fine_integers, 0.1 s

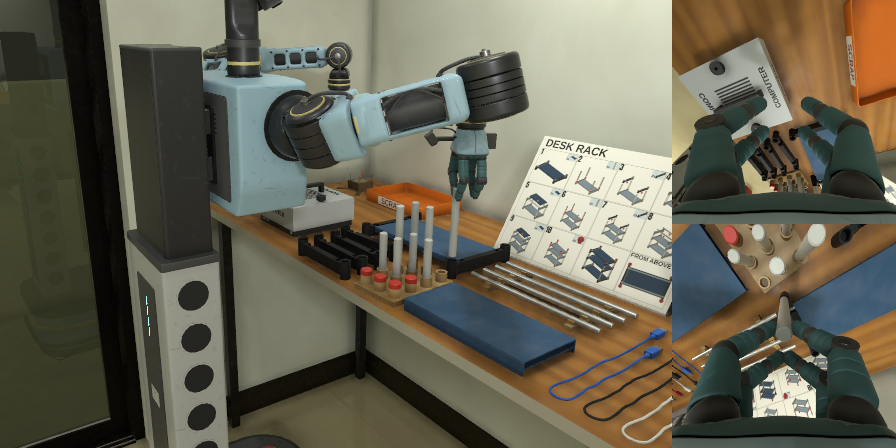R 449 -197 969, 0 0 -100, 47 88 0, 11, tips 19 -13 130, 19 14 130, -19 6 128, -19 -6 128. L 463 301 1000, 0 0 -100, 94 -35 0, 34, tips 19 25 131, 19 -25 131, -19 -25 131, -19 25 131. Base. Camera -438 -1070 1297, 52 80 -31, 84 -54 1
44946,-19696,96908,-7681,-30433,20,1051,1857,-1300,13036,1857,1371,13047,-1857,592,12791,-1857,-593,12793,46262,30091,99962,25796,17924,68,3433,1858,2511,13135,1857,-2542,13055,-1857,-2472,13087,-1857,2481,13098,0,0,0

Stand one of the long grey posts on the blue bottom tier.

45067,-19611,96248,-7679,-30430,10,0,1858,-547,12734,1857,22,12497,-1857,140,12539,-1857,-141,12541,46254,30089,99967,25786,17917,82,3450,1858,2506,13139,1857,-2550,13049,-1857,-2430,13114,-1857,2515,13104,-7,-1,1
